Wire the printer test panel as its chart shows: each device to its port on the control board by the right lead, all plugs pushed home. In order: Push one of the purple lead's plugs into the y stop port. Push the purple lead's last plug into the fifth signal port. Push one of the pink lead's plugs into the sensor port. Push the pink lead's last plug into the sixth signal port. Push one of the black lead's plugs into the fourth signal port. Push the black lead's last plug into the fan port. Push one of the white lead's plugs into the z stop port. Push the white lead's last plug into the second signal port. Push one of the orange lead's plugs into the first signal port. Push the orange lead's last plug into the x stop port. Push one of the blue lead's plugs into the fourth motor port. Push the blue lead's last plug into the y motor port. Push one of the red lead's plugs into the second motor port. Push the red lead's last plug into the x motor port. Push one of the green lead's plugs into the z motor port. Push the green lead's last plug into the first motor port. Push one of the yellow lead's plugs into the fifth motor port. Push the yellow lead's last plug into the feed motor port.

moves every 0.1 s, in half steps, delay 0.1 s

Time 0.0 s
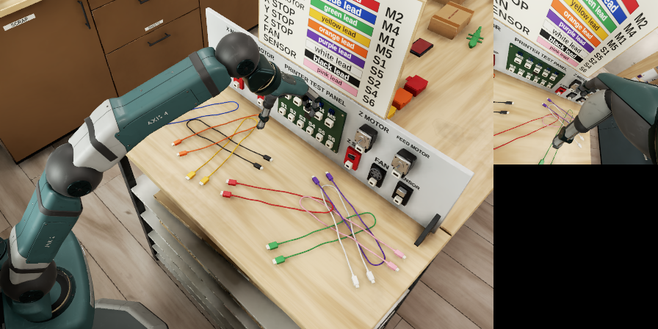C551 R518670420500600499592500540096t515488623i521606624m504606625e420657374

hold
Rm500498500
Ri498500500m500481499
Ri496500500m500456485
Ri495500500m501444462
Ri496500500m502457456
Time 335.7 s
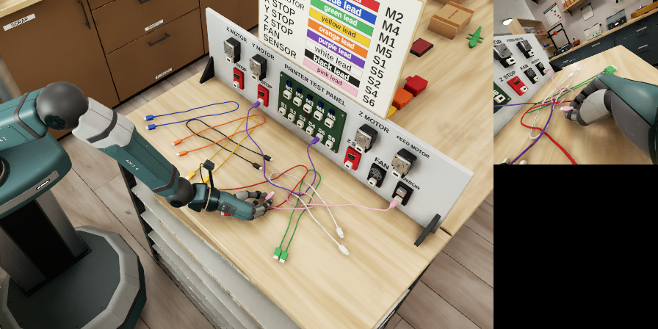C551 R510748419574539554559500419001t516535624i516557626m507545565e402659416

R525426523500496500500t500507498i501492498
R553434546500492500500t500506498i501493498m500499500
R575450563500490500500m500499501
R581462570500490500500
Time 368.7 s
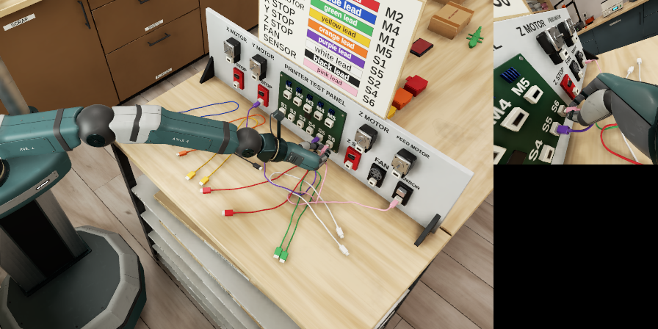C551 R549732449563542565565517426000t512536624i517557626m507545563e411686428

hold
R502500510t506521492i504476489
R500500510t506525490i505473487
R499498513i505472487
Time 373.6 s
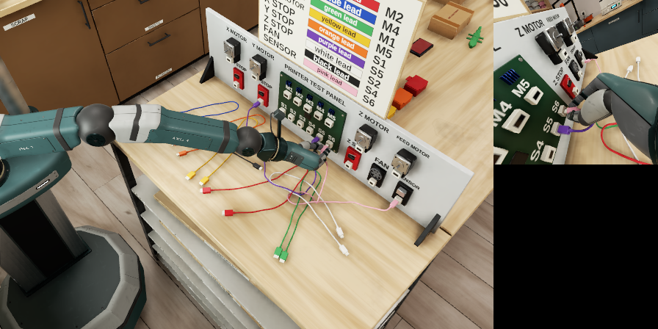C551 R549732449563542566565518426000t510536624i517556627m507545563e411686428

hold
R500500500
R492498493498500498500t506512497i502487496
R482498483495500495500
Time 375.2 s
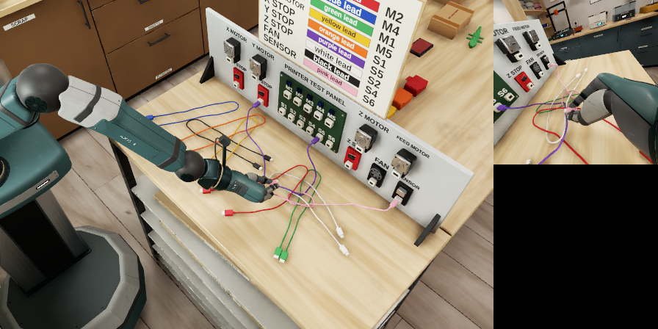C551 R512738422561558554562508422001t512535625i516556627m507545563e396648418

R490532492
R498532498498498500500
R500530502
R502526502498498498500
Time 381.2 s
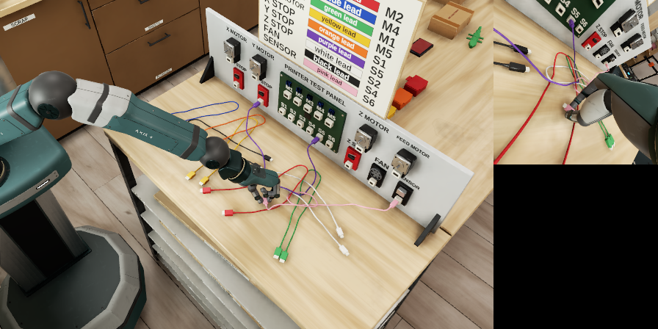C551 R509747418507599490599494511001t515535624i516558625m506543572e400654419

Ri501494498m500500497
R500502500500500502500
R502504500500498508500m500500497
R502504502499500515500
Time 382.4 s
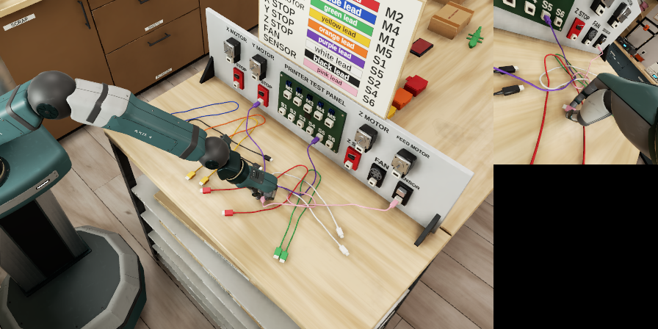C551 R507747421502599511599500483000t514536624i516558626m506544566e399653418

R491506504527534490500
R494506501528534488500t503505499
R498506498528532486500
R499506496527532484500
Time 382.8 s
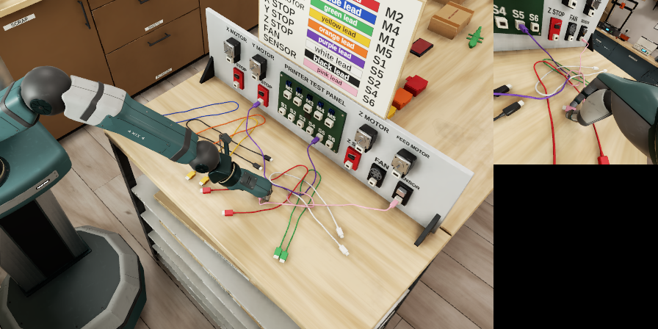C551 R506748422515594530590499457000t514536624i516559626m506544566e397650418

R501508496527530482500
R501508496528528480500
R503508493528526478500
R505510493527526476500
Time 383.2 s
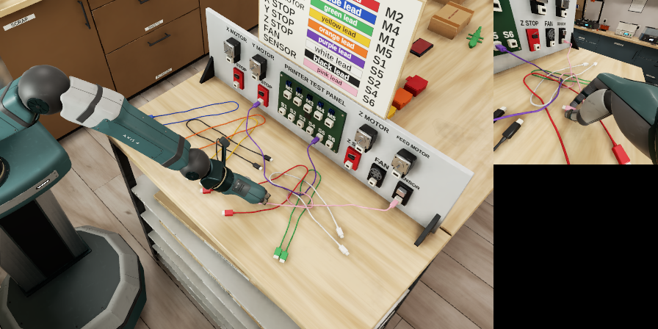C551 R507748422534584543579499438001t517536624i516558626m506544566e397649418

R505510493529522473500
R506510490529520471500
R508510488526518470500t499506498
R510510488526516468500
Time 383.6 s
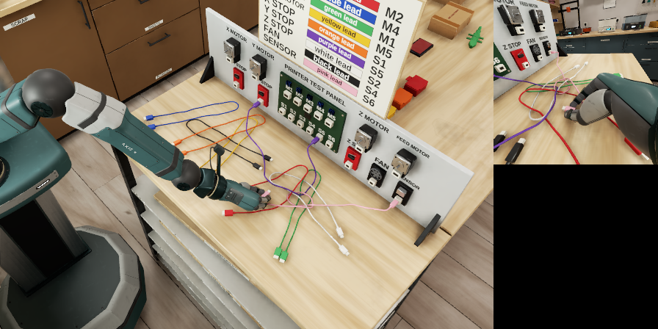C551 R508748422553568550569500427001t517535625i516558626m506544566e398652417

R508510490524514470500
R507510492521510473500
R505508493513506483500
R505506493506504490500
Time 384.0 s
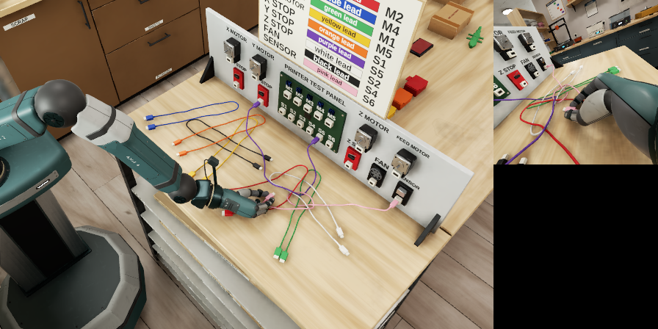C551 R511749420571546554561500420001t517535625i516557626m506544566e402659417

hold
hold
hold
Rt499511497i501492497
R502500500t499513496i501489496m500501499
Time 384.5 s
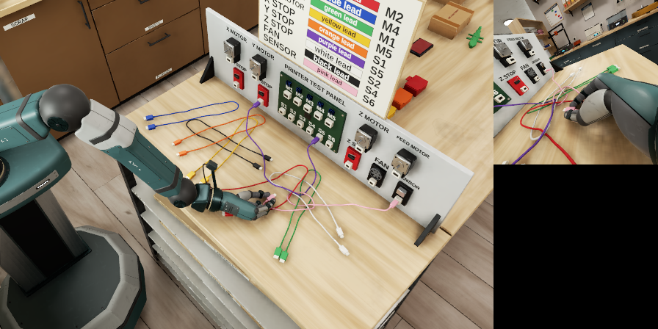C551 R512749419575539554559499419001t517534625i516557625m506544566e403660416

R502484500t499514496m500501498
R502464502500500500500i502489496
R508440508500498500500m500501498
R521426520500496500500
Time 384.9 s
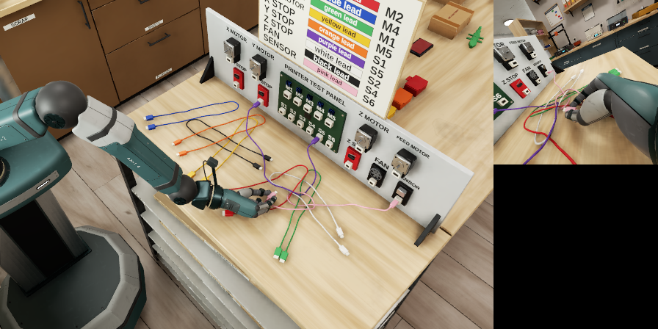C551 R512745419574539554559500419001t516535625i516557625m506545564e402658416

R548432541500494500500
R570448560500490502500
R576458569500490502500
R569462563500490500500
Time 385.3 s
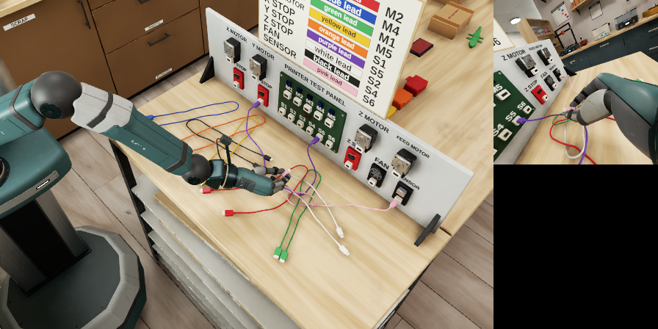C551 R523732430571540558563500423001t516535625i516557625m506545563e400655420

R551472548
R535482531500496500500
R518490517
hold
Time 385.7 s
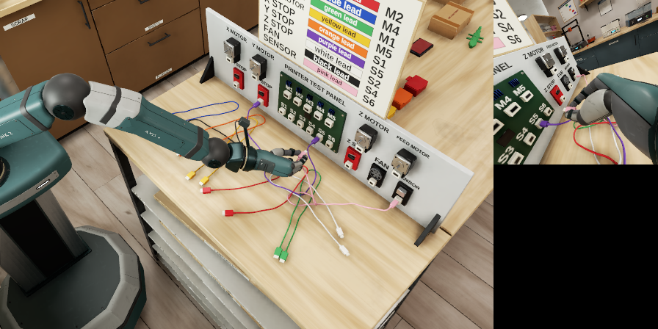C551 R532727439568540561567500425001t516535625i516557625m506545563e403660424

hold
hold
R515508505502500500500
R532516514502500502500
R549524520503498505500
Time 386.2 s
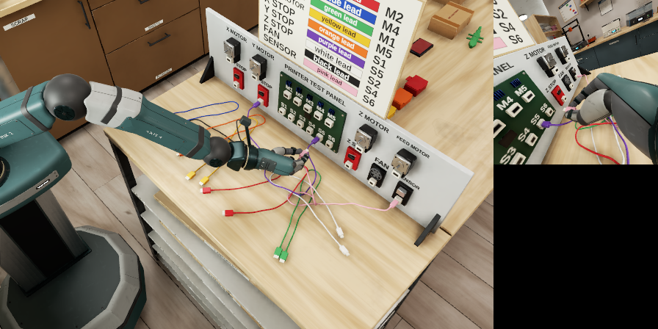C551 R534727440568539562567501426001t516535625i516557625m506545563e404661424

R554524523503498505500
R545518521503498503500
R532508518
R524502515
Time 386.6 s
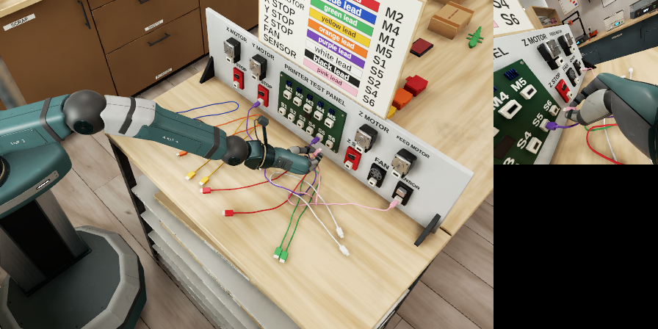C551 R544731445566540563568505427001t516535625i516557625m506545563e409675426

R518500515500498500500
R510500508
hold
hold
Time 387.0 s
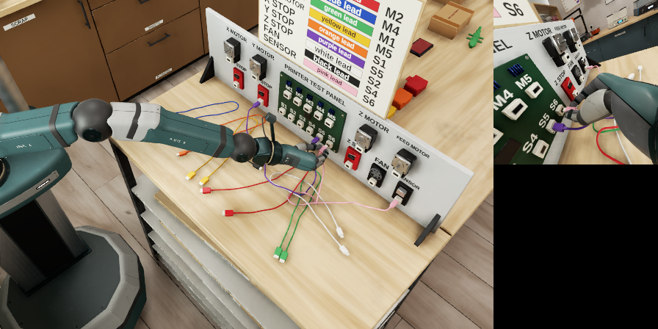C551 R548732448565541564569505427001t516535625i516557625m506545563e410681427

hold
hold
R502502500
R504504501
R504504501
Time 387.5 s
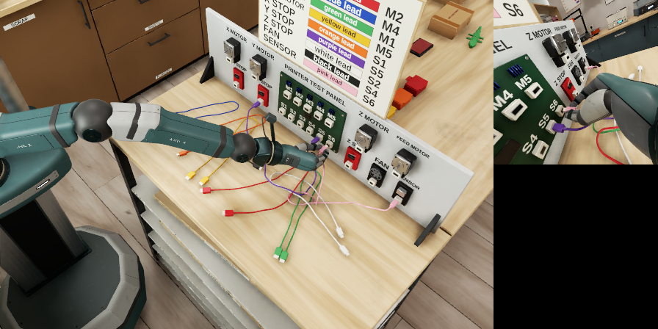C551 R548732448565540564569505427001t516535625i516557625m506545563e410682427

R502502502
R502500502
R503500503
hold
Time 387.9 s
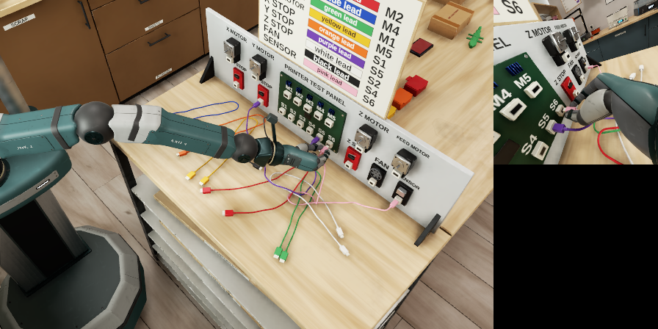C551 R549732448565540564569505427001t516535625i516557625m506545563e411684428

R502498502
hold
hold
hold
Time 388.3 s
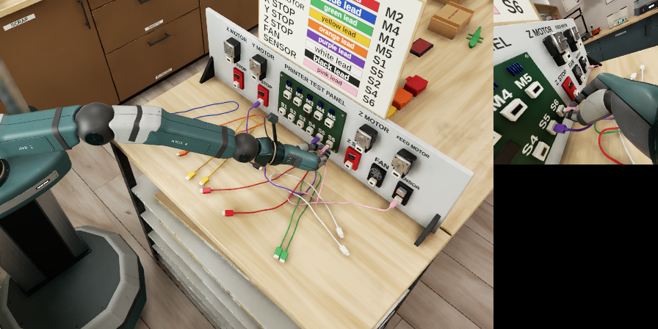C551 R549732448565540564569505428001t515535624i516557625m506545563e411684428

R502500502502500502500t502514495i502487495
R503500503
R503500505502500502500
R503500505503500503500
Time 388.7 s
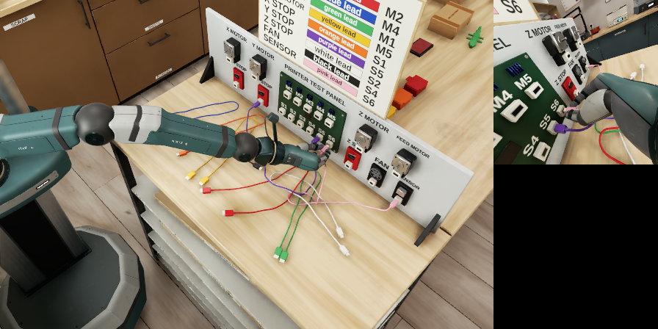C551 R549732448565540565568506427001t515535624i516557625m506545563e411684428

R505500505505502503500
R505502505
R503502505502500502500
hold
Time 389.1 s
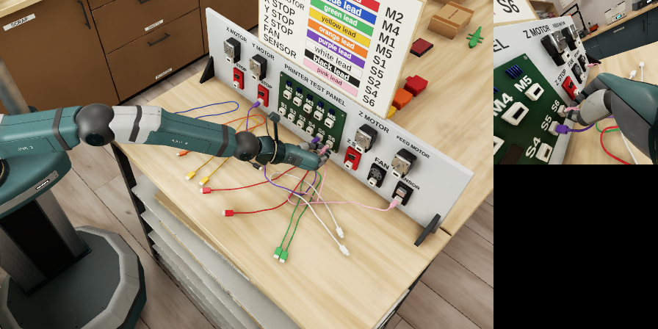C551 R549732449565540565568509427001t514535624i516557625m506545563e411685428

hold
hold
R505502505t502516495i502485495
hold
R506502507500500502500i503485494
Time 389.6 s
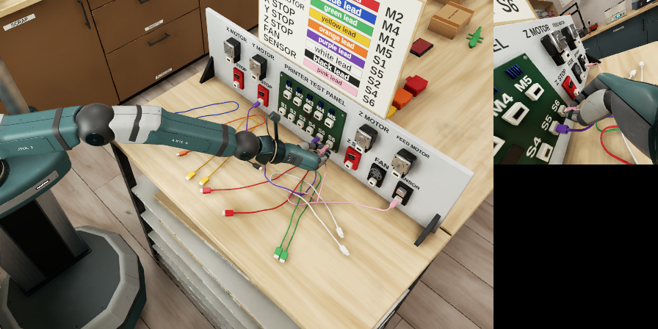C551 R549732449565540565568510427001t514536624i516557625m506545563e411685428

R506502507i503484494
R506502509502500502500
hold
hold
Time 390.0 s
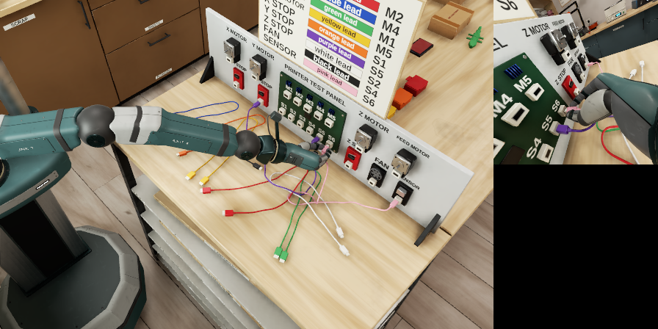C551 R550732449564540565567511427000t513537624i516558626m506545563e411686428

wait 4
Rt504518494i503481492
R504500509t504519493i503480491
R504500509502500502500
R502502510i504480492
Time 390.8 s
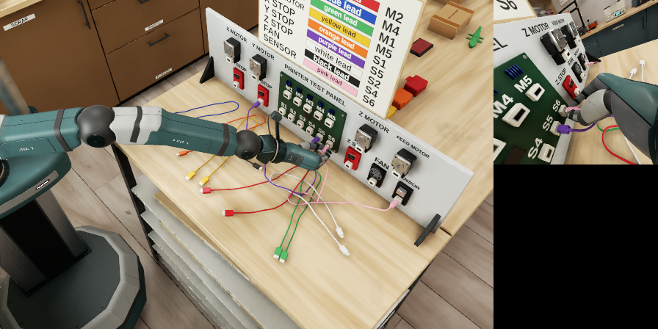C551 R550732449564540565567512427000t512537624i516558626m506545563e411687428

hold
R502500510t505518494
hold
R504500509500500500500
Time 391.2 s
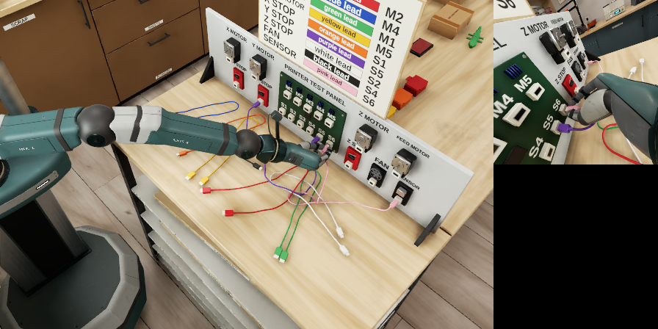C551 R550732450564540566567513427000t513539623i520559626m506545563e411686428

hold
hold
R502500510503500503500t505519492i500476489
R502500510508502507500t505522491i500474488
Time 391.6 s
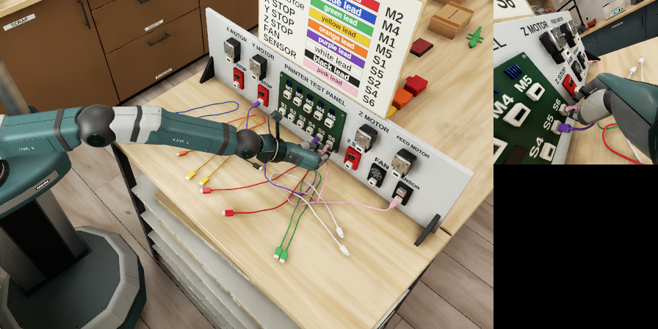C551 R550732450564540566567514427000t513539623i520559626m506545563e411686428

R503500512508502507500t505522490i501473487
R503504512508502507500i505473488
R503502514505502505500
R503502516505500503500
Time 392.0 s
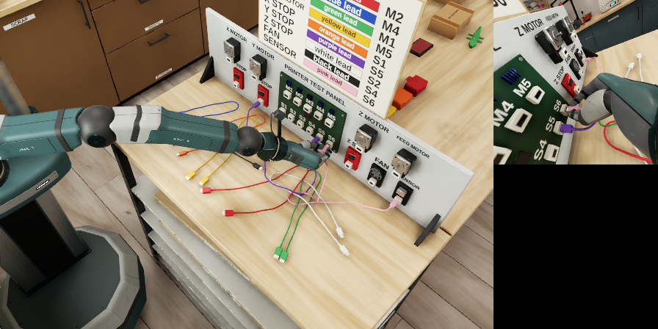C551 R550732450564539566564520426000t510540623i517559626m506545563e411687428

R503502516503500503500
R504504518503500503500
R504504520
hold
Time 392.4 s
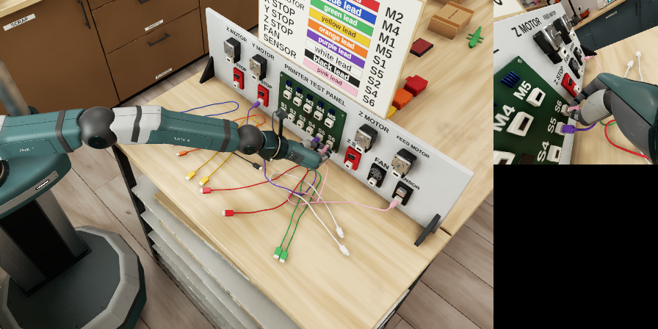C551 R550732450564539567563524426000t509540622i516559626m506545563e411688429

hold
R502504520
hold
hold
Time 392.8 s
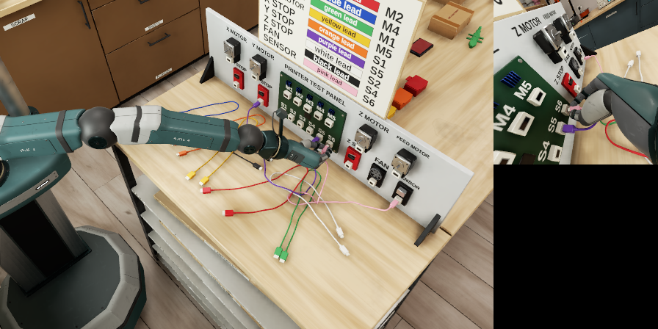C551 R550732451563539567563524426000t508541622i516560626m506545563e411689429

R504504520502498502500t510525489i506468484
R506506519t510529485i507463480
R506504519502500502500t511530485i508463479
R506504519i507463479
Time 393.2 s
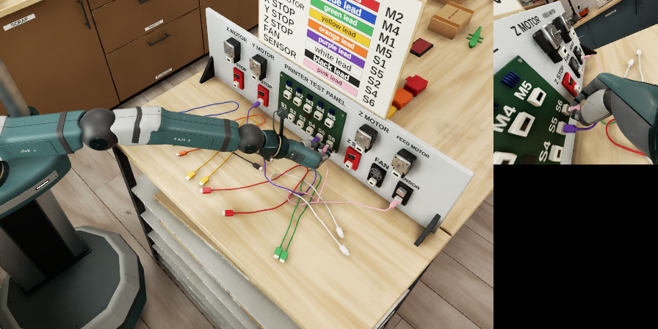C551 R551732451563539567562525426000t507542621i516559626m506545563e412690429

R504504520
R505504521
R505504521500498500500
hold
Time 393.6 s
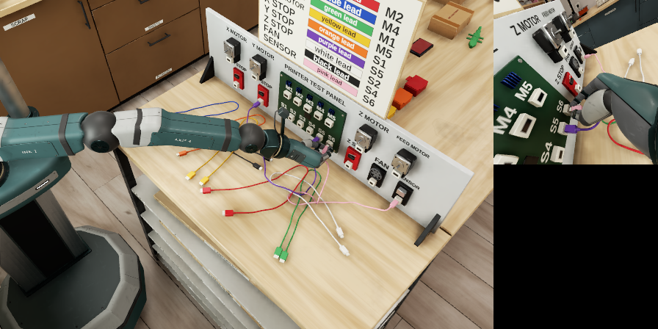C551 R551732451563539567562526426000t506542621i516559626m506545563e412692429

hold
hold
hold
R502504520500498500500
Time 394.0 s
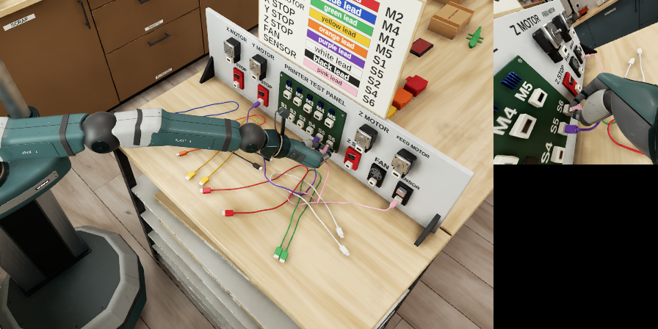C551 R551732451563539567562526426000t505542621i517558626m506545563e412693429

hold
hold
R501504516500498498500t513523490i505469485m500500499
R503504512497498497500t512517494i504475489
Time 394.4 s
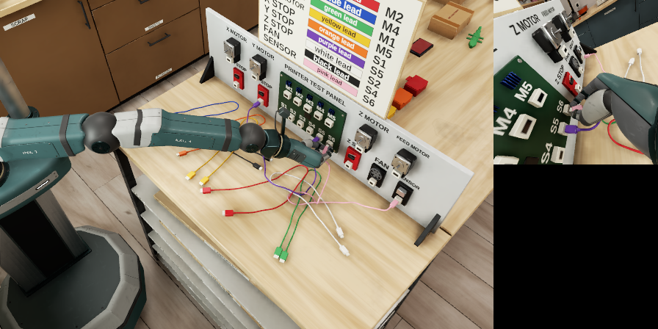C551 R551732451563539567562527426000t505543621i517558626m506545563e412693429

R502502508495496495500t512513496i503479492
R501502504492496493500t511510497i502482493
R500500500492496493500t511509498i502484494
R500498498492496493500t510507498i500487495
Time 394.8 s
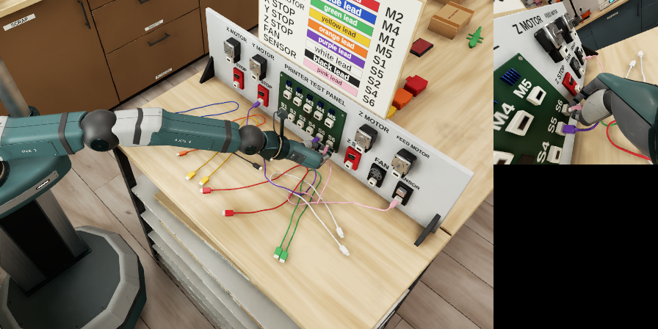C551 R551732451563539566564522426000t506541622i517558626m506545562e412691429

R497500497495498495500t509507499i501488496
R494500493495498495500i501490497
R494498491t507508498i500491497
R492498490497500497500t506509498
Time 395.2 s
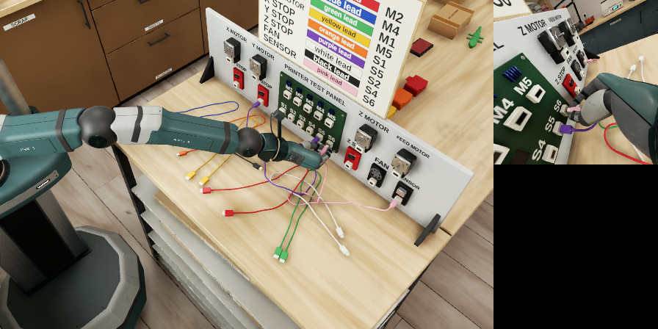C551 R550732450564540566566516426000t508537623i517558626m506545562e411688428

R492500490t505509498
R490500490t504509498i501491497
Rt503509498
R498498500
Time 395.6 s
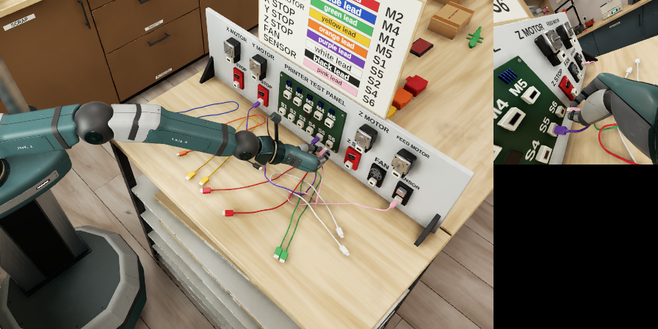C551 R549732447565540565566515426000t509536624i516558626m506545562e411683427

hold
hold
R498500500
hold
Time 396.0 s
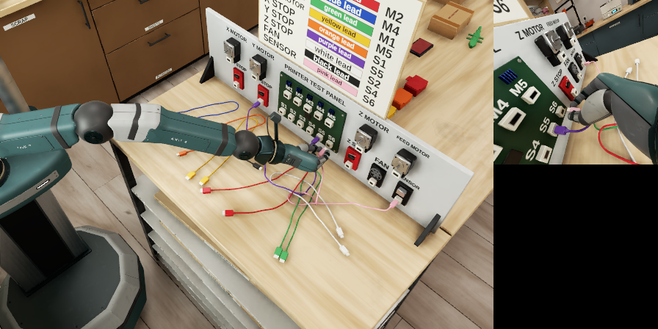C551 R549732448565540565566515426000t509536624i516558626m506545562e411683427

hold
R489498488496500501500
R476494476493500504500
R460490466491500504500
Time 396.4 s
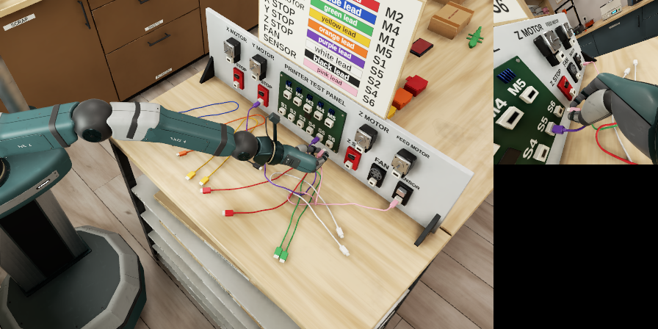C551 R548732447564541565566514426000t509536624i516558626m506545562e410681427

R442494461491500506500t507509498i502490497
R429498456491502506500
R420502454491502506500
R418508454492502508500
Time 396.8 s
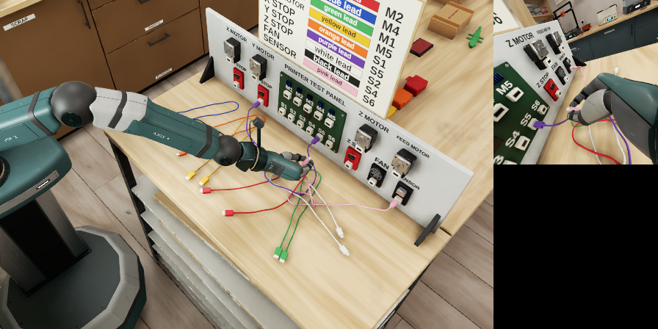C551 R535731437564547561564511424001t511536624i517558626m506545562e405665424

R419512456490502510500
R422518453488500513500
R428524452485498516500
R439528454485498516500
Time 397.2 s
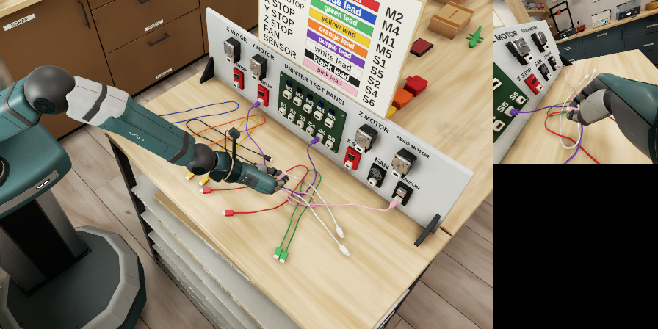C551 R518735427561556556563510423001t512536624i517558626m506545562e398651420

R449530462487498515500
R466530475490498510500
R482528485492496508500
R495530495
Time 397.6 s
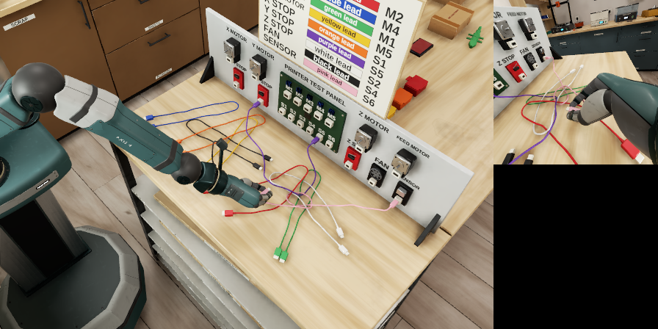C551 R509740420555565552563508423001t512536624i517558626m506545562e395647417

R500530500497498503500
R502528502497496503500
R502524502
R502514500498498500500
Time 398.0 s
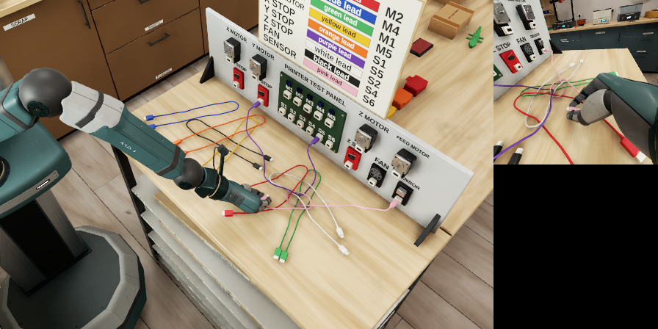C551 R508747419552569551565507424001t512536624i517558626m506545562e397650416

hold
R500506500
hold
Rt501509497m500500501
R502504500493494508500t501508498i501491497
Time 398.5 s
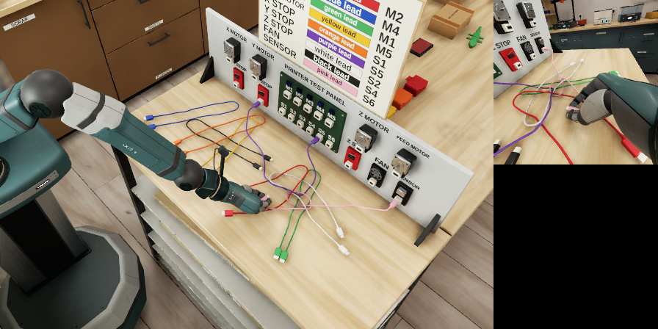C551 R509748419551569551565507425001t514536625i517558626m506545562e398651416

R502502502485488516500t500507498i500492498m500499502
R504500501478482521500t500506498m500499502
R504500501474476522500t499506498m500499503
R504500501472472522500i501493497
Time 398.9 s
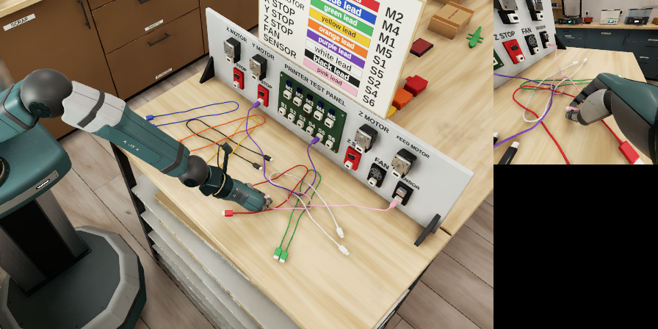C551 R509748420544576549569506428001t514536625i516558626m506545563e398651417

R502502502472470520500i501494498m500500502
R502502502471468519500
R503500503473466516500m500500501
R505502503472466512500m500500501
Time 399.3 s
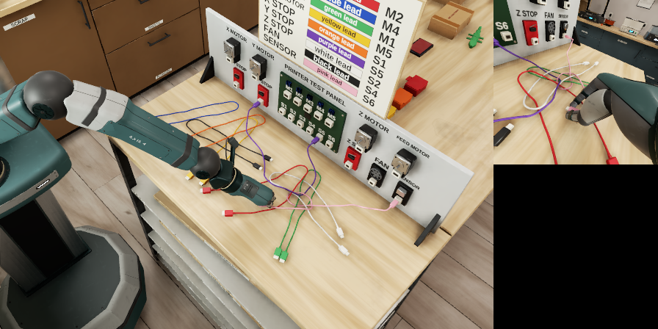C551 R509748420520591537583504445001t513535625i516558626m506544566e399652417

R505502503473464510500
R503500503473464510500t501506499
R503500503473462508500m500500501
R501500504472462504500
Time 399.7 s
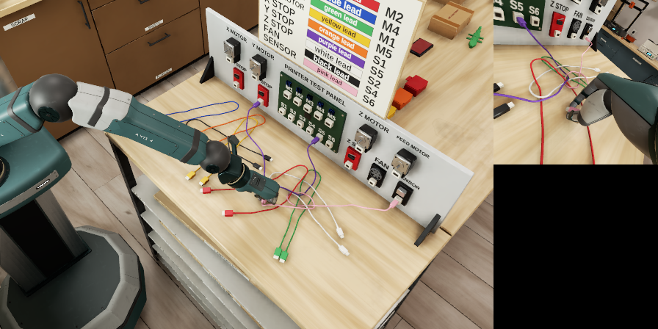C551 R509748420507597524593502464001t512535624i516558626m506544567e400655418

R501500506474462502500
R501500506474462502500
R501500506473464500500
R499502506477470499500
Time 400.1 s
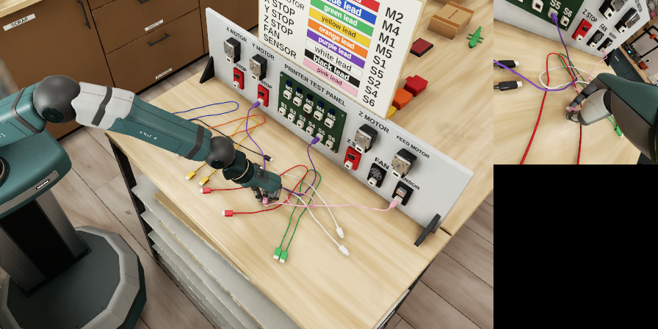C551 R509748420500600502600500494001t512535625i516558626m506544568e401656419

R499502504483476498500
hold
R500502500496496501500
hold
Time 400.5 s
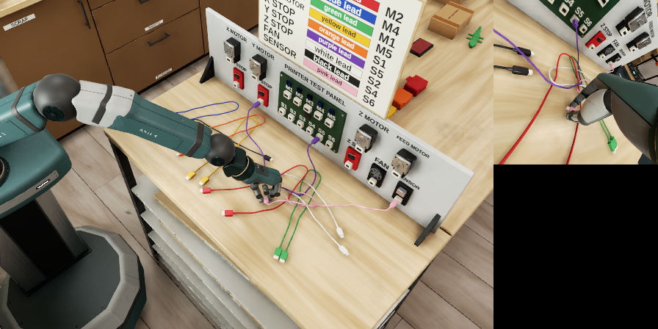C551 R509748420502599490599499512001t512535625i516558626m506544568e401656419

hold
R498500500501502496500t501505499i501496499
R498498500502502491500t500502500i500499500
R498498500502502491500t500499500i500501500
